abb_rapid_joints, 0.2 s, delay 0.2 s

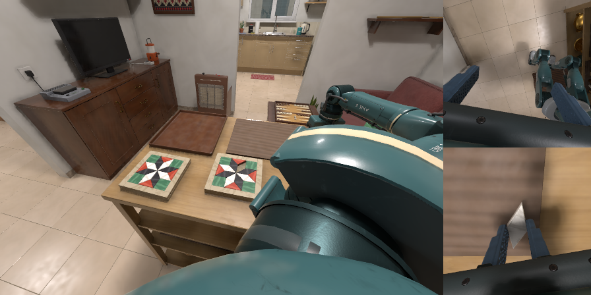R joints 96 122 -100 81 -92 85 10, 118 -712 53, 1 0 -100, -78 -63 -1, 28. L joints 23 121 11 108 132 -112 22, 262 401 379, 0 0 -100, 0 -100 0, 110. Torso joints 371. Base. Head -50 40. Camera 84 -65 468, 49 -59 -64, -77 -64 0
T_ROB_R: MoveAbsJ [96.5,122.3,-99.5,81.3,-92.4,85.0,10.3], vmax, fine, tool0;
T_ROB_R: g_MoveTo 28.2;
T_ROB_L: MoveAbsJ [23.5,121.2,11.0,107.7,131.7,-111.7,22.4], vmax, fine, tool0;
T_ROB_L: g_MoveTo 110.0;
Set_torso [370.5];
Set_base [0.0,0.0,0.0];
Set_head [-50.1,40.1];

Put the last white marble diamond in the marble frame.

T_ROB_R: MoveAbsJ [96.4,123.5,-96.9,99.3,-93.3,88.5,30.2], vmax, fine, tool0;
T_ROB_R: g_MoveTo 20.2;
T_ROB_L: MoveAbsJ [23.7,120.9,10.6,108.1,131.4,-111.5,22.6], vmax, fine, tool0;
Set_torso [373.2];
Set_base [-0.2,0.0,0.0];
